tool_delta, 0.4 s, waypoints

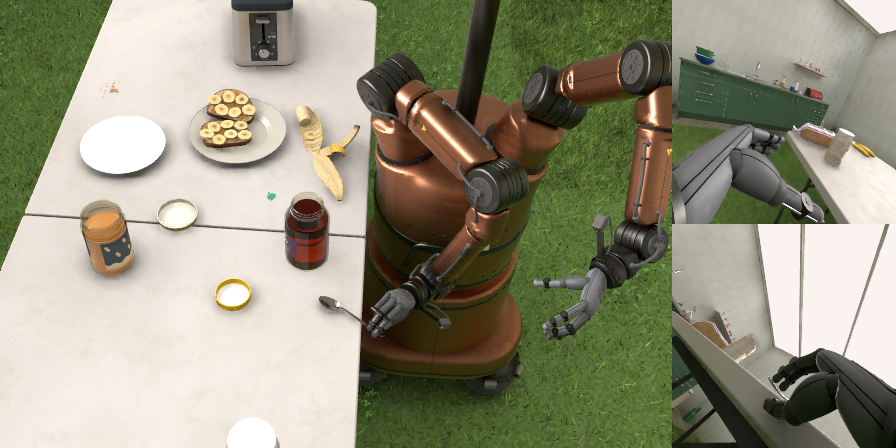R 123 1405 956, -69 32 -64, -17 -94 -29, 18, tips 13 23 104, 20 55 105, 5 54 105, -8 34 55. L 394 1163 850, -94 35 -2, 0 5 100, 81, tips 13 10 103, 18 -89 104, 3 -89 105, -11 -90 102. Camera 1399, 2 75 66, 100 -3 0

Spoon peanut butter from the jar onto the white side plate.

R500500500500500500488t500506500i500491500m500492500r500500500 L500500500
